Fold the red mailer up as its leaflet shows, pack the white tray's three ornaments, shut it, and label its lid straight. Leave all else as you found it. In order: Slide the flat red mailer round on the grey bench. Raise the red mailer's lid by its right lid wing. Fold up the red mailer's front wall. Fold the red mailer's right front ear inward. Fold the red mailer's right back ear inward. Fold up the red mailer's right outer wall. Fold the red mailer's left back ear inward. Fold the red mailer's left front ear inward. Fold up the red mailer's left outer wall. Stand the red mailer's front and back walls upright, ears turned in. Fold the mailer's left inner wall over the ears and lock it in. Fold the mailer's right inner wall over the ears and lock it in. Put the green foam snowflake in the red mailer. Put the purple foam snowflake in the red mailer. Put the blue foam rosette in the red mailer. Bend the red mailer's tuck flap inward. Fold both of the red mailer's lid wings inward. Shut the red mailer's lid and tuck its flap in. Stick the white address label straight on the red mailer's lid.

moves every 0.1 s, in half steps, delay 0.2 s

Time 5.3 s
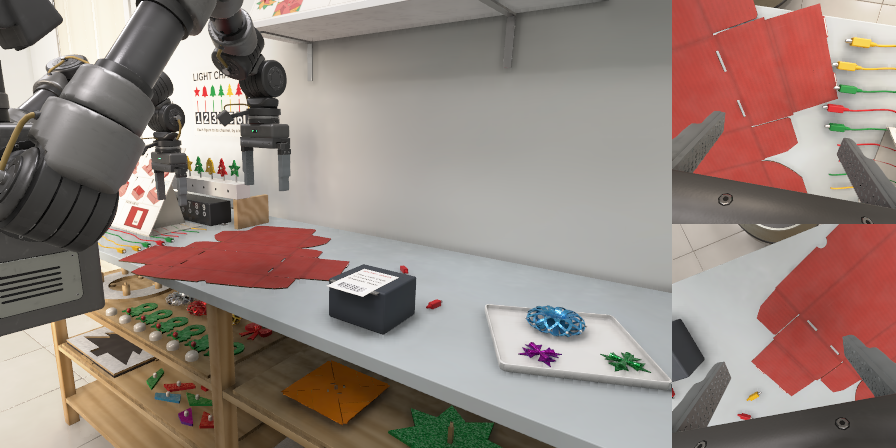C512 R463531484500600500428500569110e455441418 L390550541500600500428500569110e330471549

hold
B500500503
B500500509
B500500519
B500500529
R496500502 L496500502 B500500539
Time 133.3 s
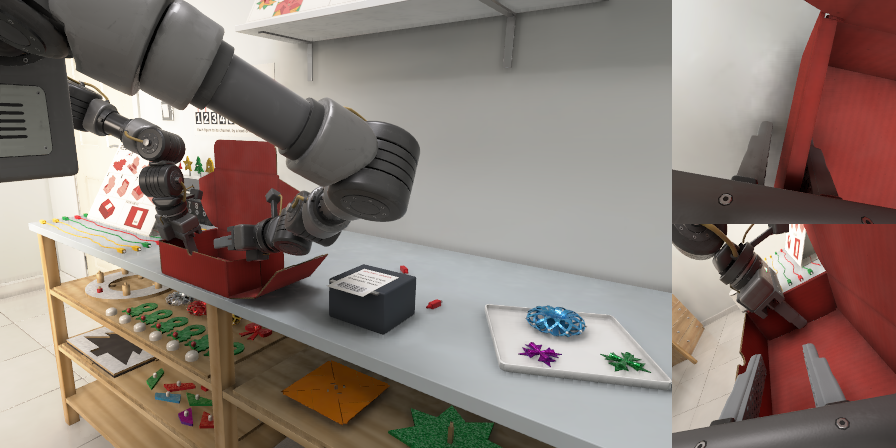C512 R440559483424528559565522573038e514511388 L410581513516594529579506439024e348489513

R540462472478524509500 L504512503506500495500
R545480469476528510500
R544492472475528508500
R544494472475526508500
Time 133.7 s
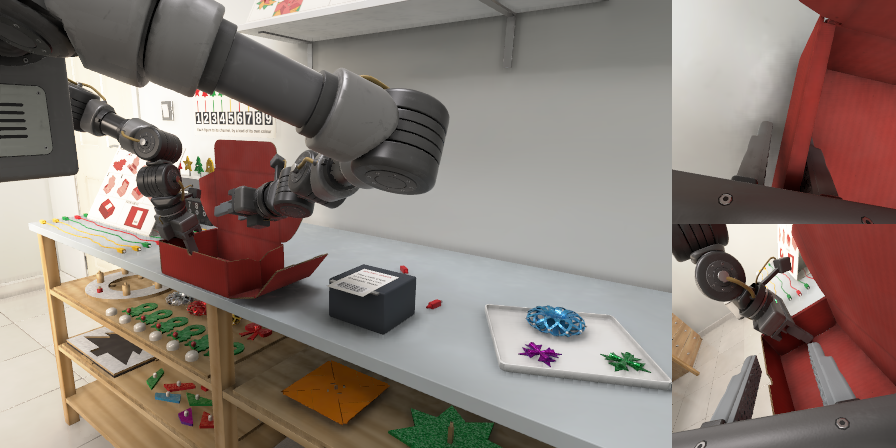C512 R444544479429532563571530564051e520502380 L411581513519594529579503439024e347489513

R544494472473528509500
R545494469473528509500
R545496469475528508500e515464463
R543498470474526506500e515466466
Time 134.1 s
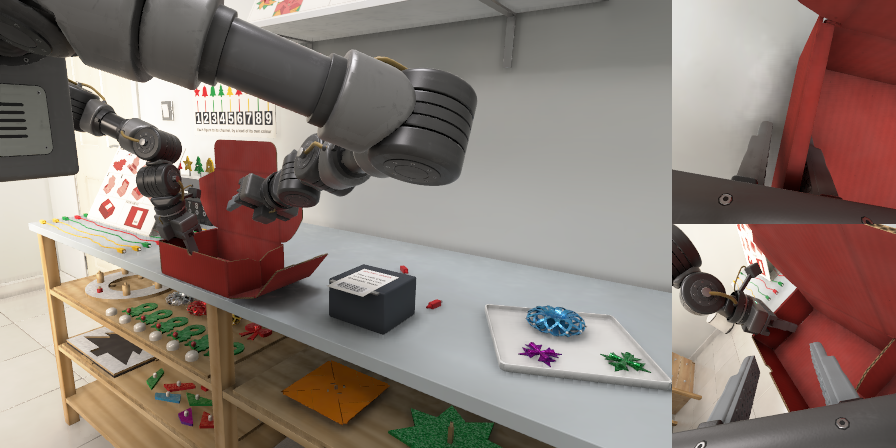C512 R453542472441540570579545541051e524498370 L411581513519594529579503439024e347489513

R542500473474526506500e512470470
R545502473475528508500
R546506475475528508500
R544512476473528509500
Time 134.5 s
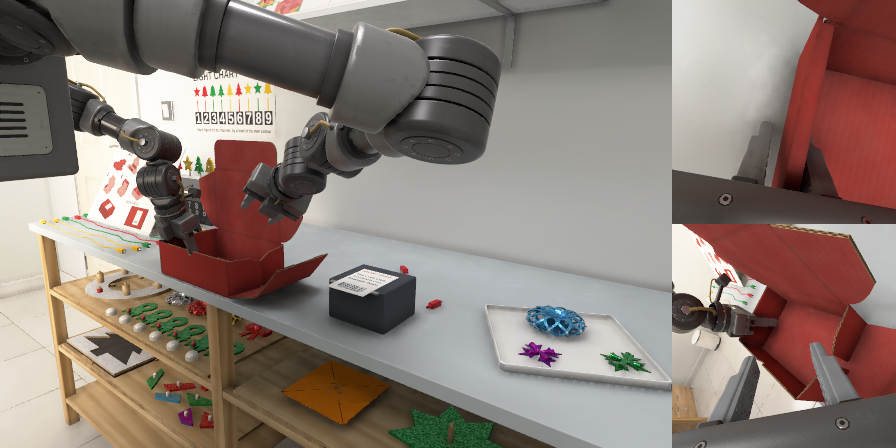C512 R462541465453550572582554516051e527492362 L411581513519594529579503439024e347489513

R543516479472528507500
R544520481472528507500
R545524482475526508500
R545526482475526508500
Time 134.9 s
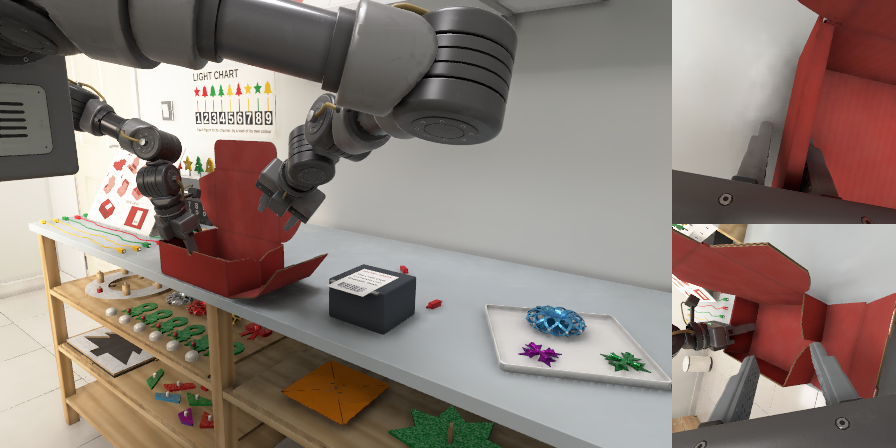C512 R472542460464561571579560488051e528487358 L411581513519594529579503439024e347489513

R545528482472528507500
R545526482472528507500
R534520488480522505500
R517512494490510503500
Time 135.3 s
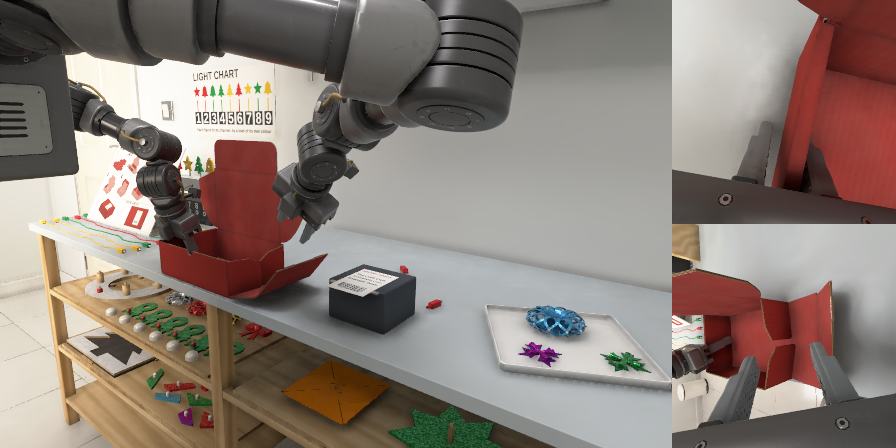C512 R481547455474572564571560462051e529484357 L411581513519594529579503439024e347489513

R504504500
hold
hold
hold
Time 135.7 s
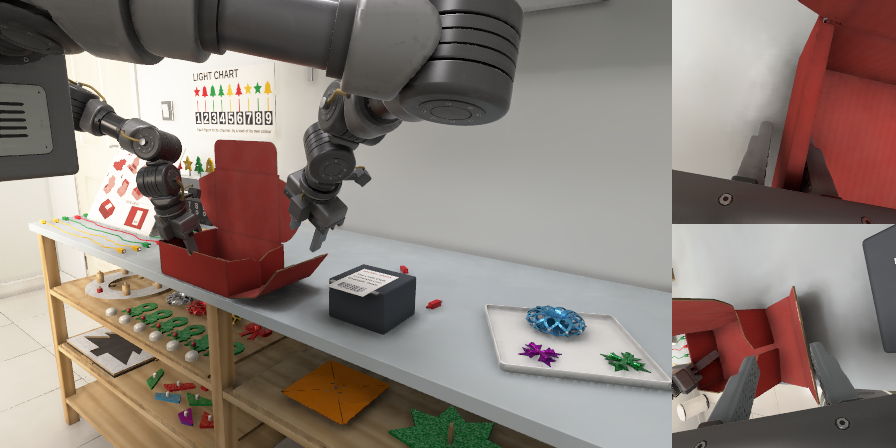C512 R485550453478577560565557450051e529483358 L411581513519594529579503439024e347489513

hold
R500502504
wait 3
R510526497489502487460
R521550492482502478460
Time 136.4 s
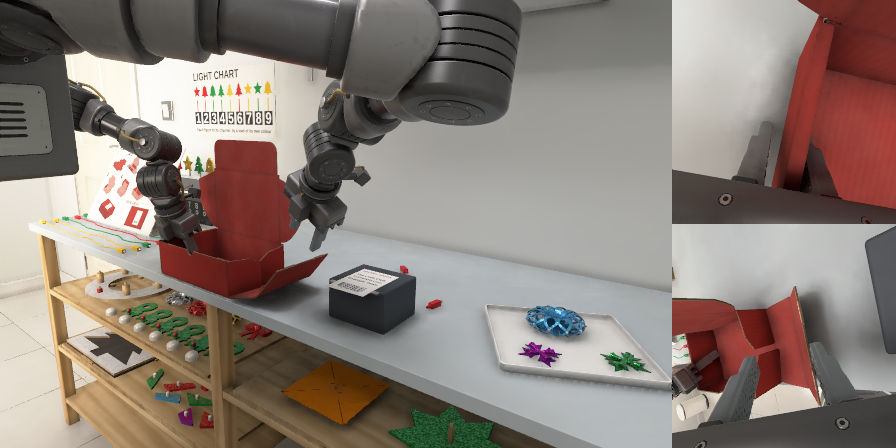C512 R485550454478577560565557450051e529483358 L411581513519594529579503439024e347489513

R521568497482502478460e494510547
R513578500488500484460
R502572508494500492469
R491558513
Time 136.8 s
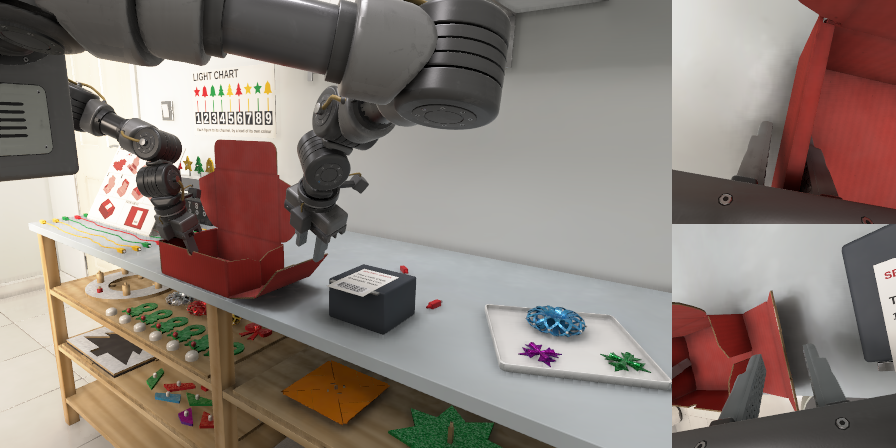C512 R488559452488584553570545445031e528484364 L411581513519594529579503439024e347489513

R479520521501502502513
R472488525502500504500
R470466526505500506500
R470462526507500510527
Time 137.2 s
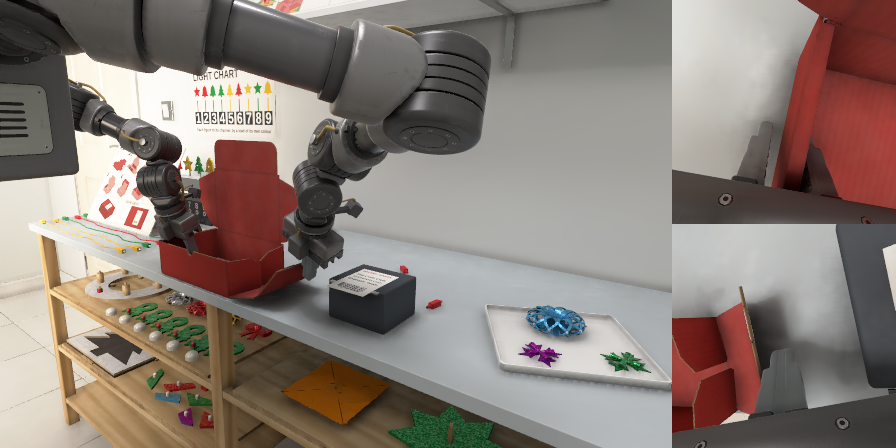C512 R487570454490586550572541444000e526490370 L411581513519594529579503439024e347489513

R467468528512500516500
R462476532518500522533
R460492533520500528500
R458504536523500529514
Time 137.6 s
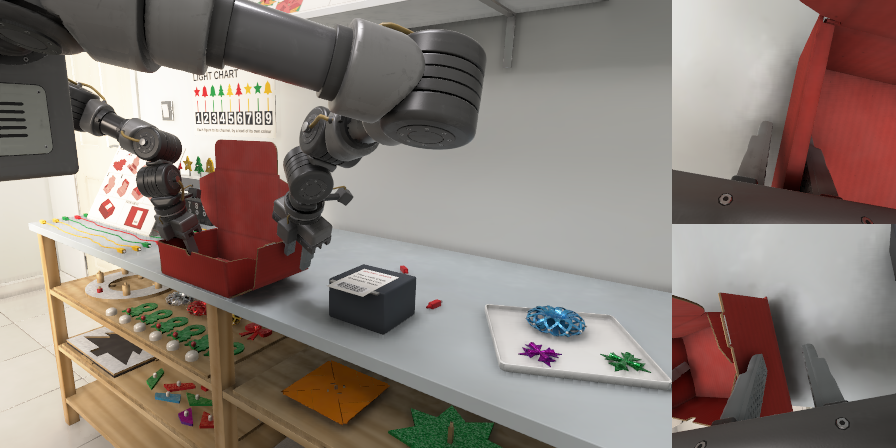C512 R480562460484582555568549446040e526490372 L411581513519594529579503439024e347489513

R458512536521500525500
R459514534517500521492e487536504
R459512534e485530523
R459510534501500502493e485518541
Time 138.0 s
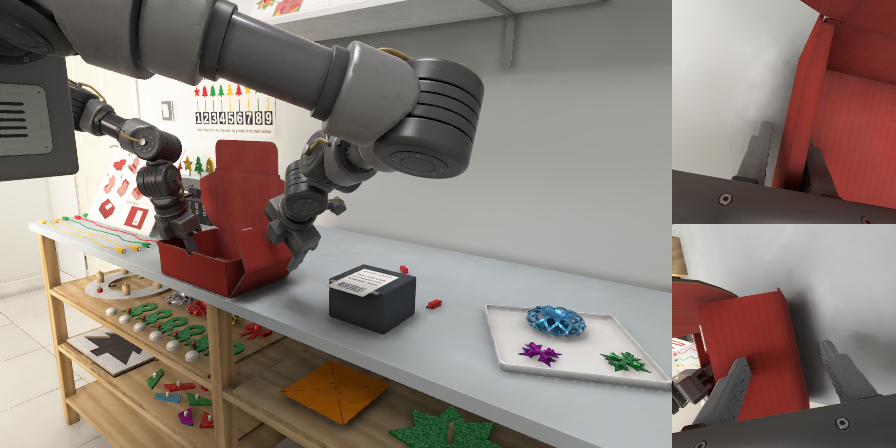C512 R471562467470568567557569455068e524498369 L411581513519594529579503439024e347489513

R460508531491500491500
R463504529484500481500
R469506527478498473500
R475508521478498473500
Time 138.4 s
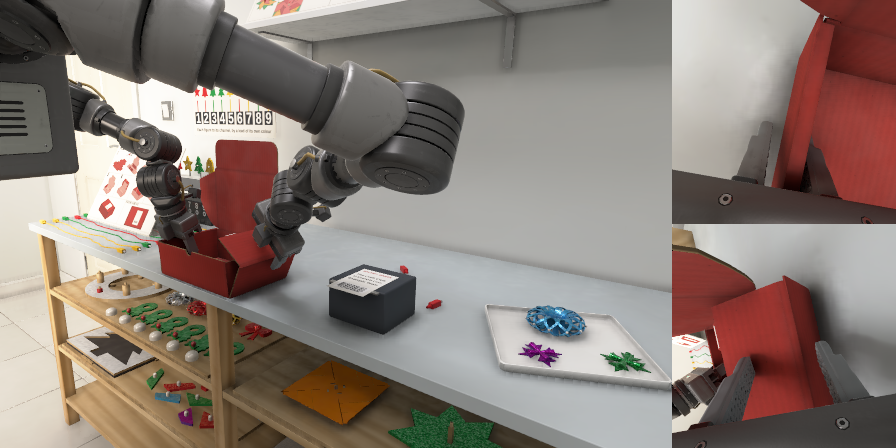C512 R463564473468566568555571456061e521501377 L411581513519594529579503439024e347488513

R487506513486500480500
hold
R503502501
hold
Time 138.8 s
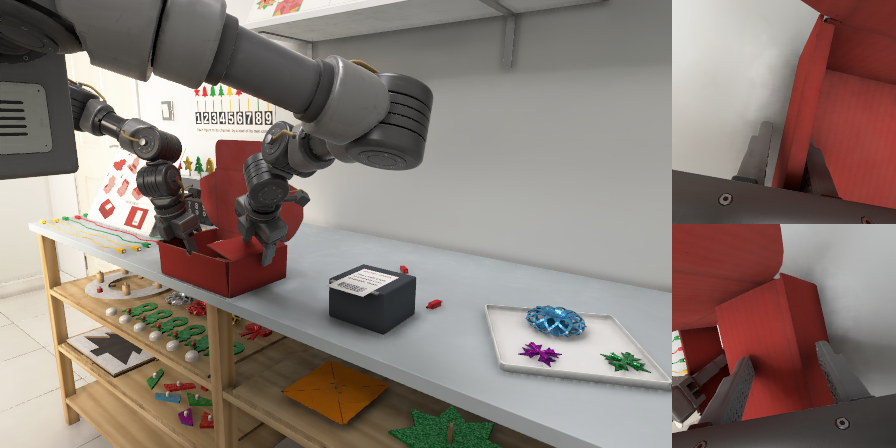C512 R457564478480578559566555449062e517497394 L411581513519594529579503439024e347488513

hold
R495506507489500487500 L504516503
R491510509481500476495 L504518504
R488510512477500471500
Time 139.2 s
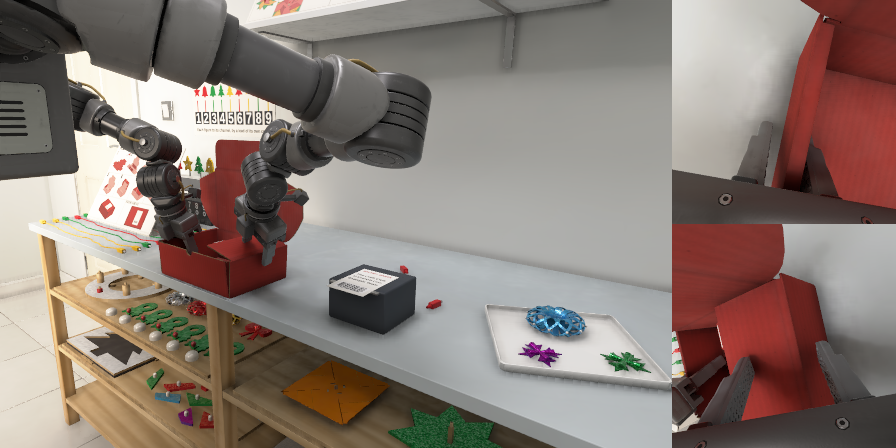C512 R458564477481579558566555448062e517497395 L411581513519594529579503439024e347488513

R491512509477500471500
R498512505477500471500 L505518506505500497500
R502514504477500471495
R502522504478500473500e436478574
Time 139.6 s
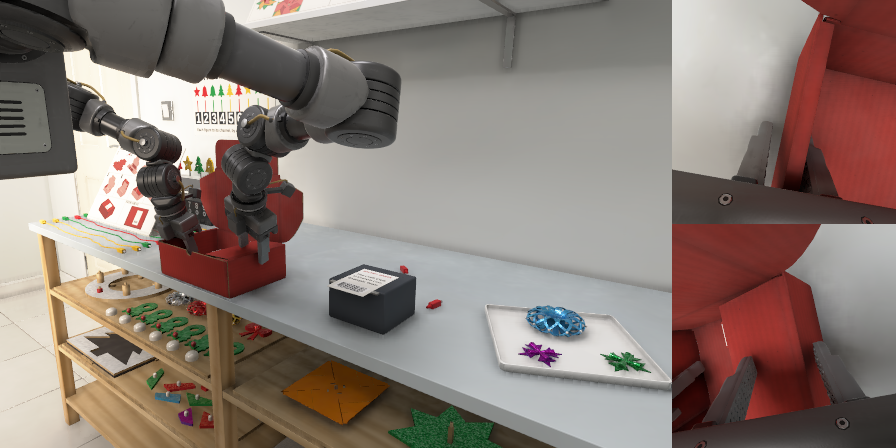C512 R456566479493587549573537443057e509491411 L411581513519594529579503439024e347489513

R502532504480500477488e439476566 L504518507
R503538501483500479500e442480555
R501542502487500482500e449486545
R504548500494500487500e465508524
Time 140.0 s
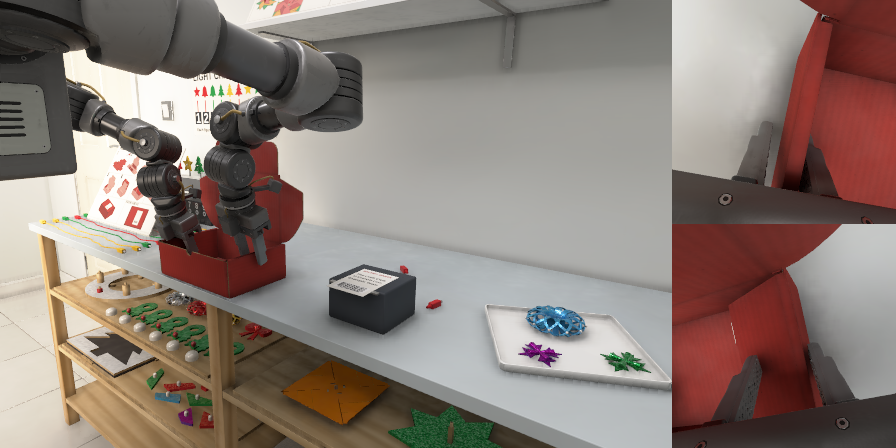C512 R456569479513593533578511439042e497486426 L411581513519594529579503438024e347489513

R506542499500500491490
R509526496
R507514496502500499490
R510502497
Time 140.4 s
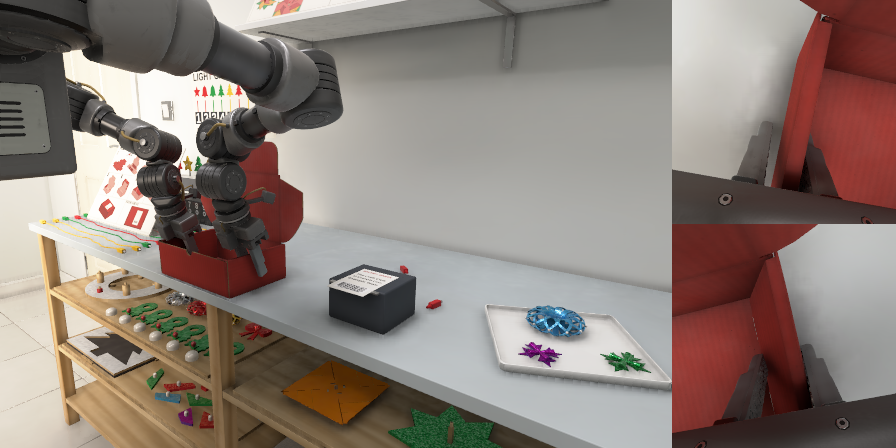C512 R457577478523593529579500438031e490486432 L411581513519594529579503438024e347489513

R512500496497500499490
R513500496496500497490
R514500493496502497490 L505518506
R511502495496502497490 L504518504
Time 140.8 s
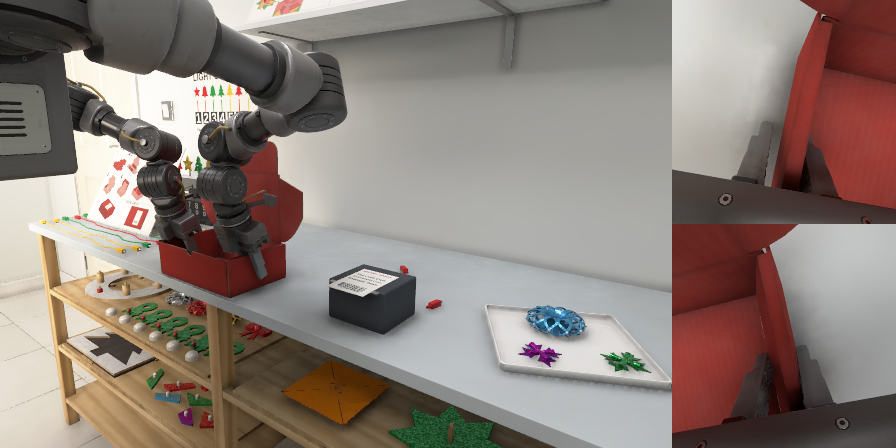C512 R458577477522593531579502439024e491486431 L411581513519594529579503438024e347489513

R508502498
hold
R505502502498500496492
R505502502498500496492
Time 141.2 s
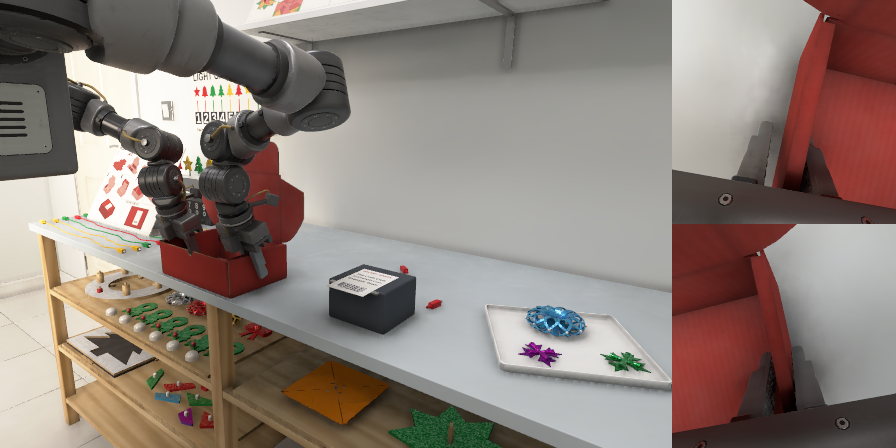C512 R459577476522593530579501438017e492486430 L412581513518594529579503439024e347489513

R502500504497500499493 L500518504
R500500504497500499494
R498498505499500498495
hold
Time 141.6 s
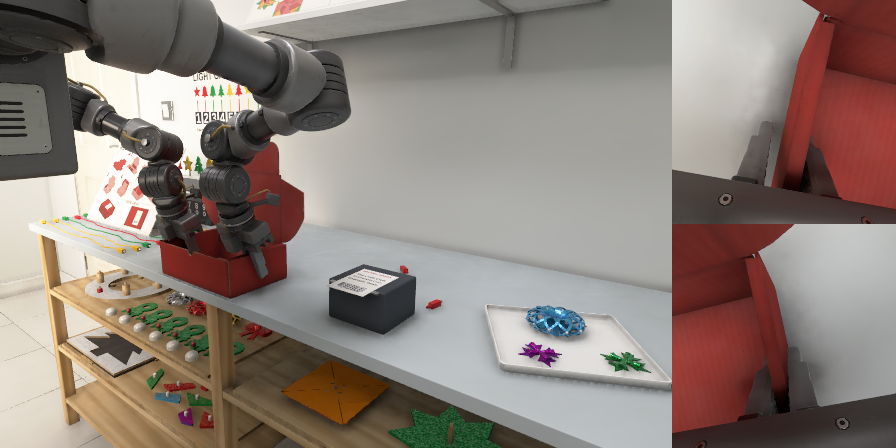C512 R460577476523593530579501438009e492486430 L412581513518594529579504439024e347489513

hold
hold
R505506497495500494515e483488515
R513510494489500487500e469480527
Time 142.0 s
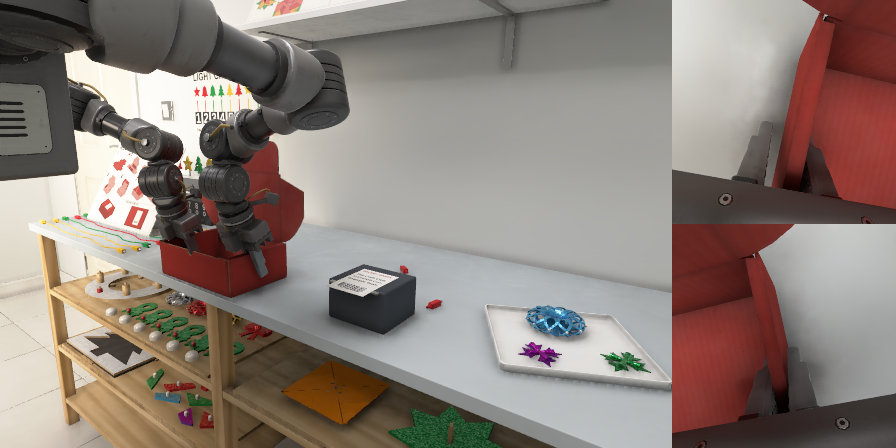C512 R460576476523593529579499439009e492485431 L412581513518594529579503439024e347489513

R516516492489500487500e475486521
R507516496
R505512497
hold
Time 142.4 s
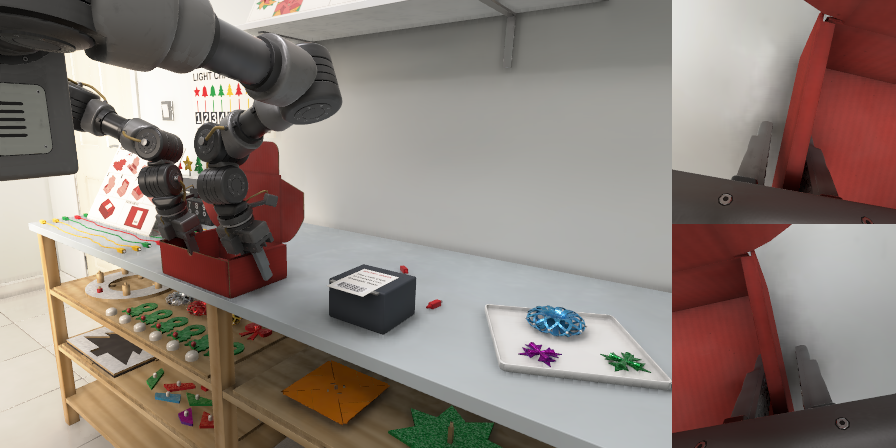C512 R461578475529593525579492439025e488483434 L412581513518594529579503439024e347489513

R506512499
R506518499 L502518504
R506522499
R506524499
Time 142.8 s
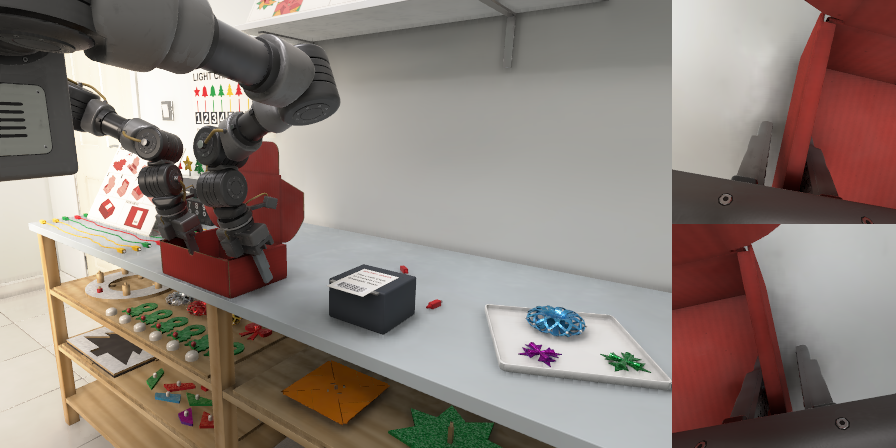C512 R461579475529592525579492439025e487483434 L411581513518594529579503439024e347489513

R508526498
R508530498
R509532500
R507536501
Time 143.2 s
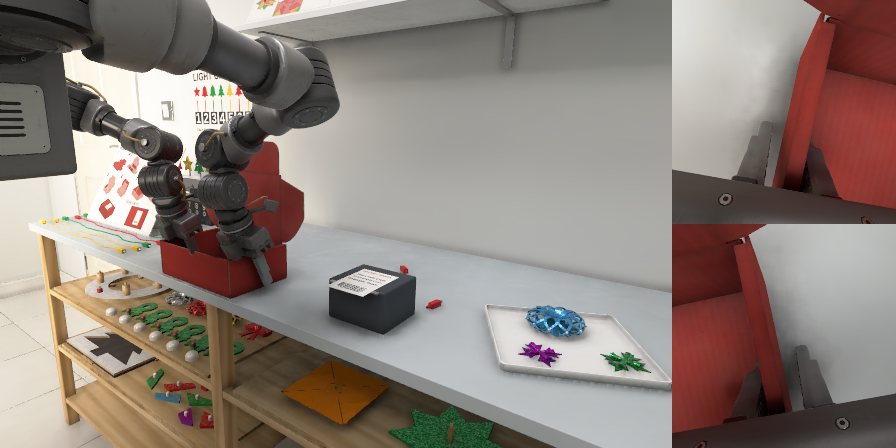C512 R461581474528593524579492439025e488485434 L412581513518594529579503439024e347489513

L502518504
hold
hold
hold
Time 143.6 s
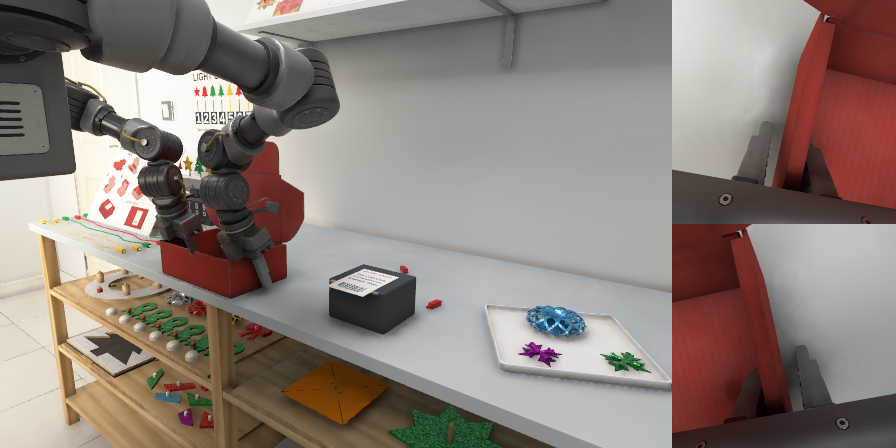C512 R461582474526594522579492439024e488485434 L412581513518594529579503439024e348489513

R506518508511502495508 L506504504504500494504
R504506513514502497500 L509484500502500490500
R500496518516500501500 L504446494
R497488517514500502500 L493410486
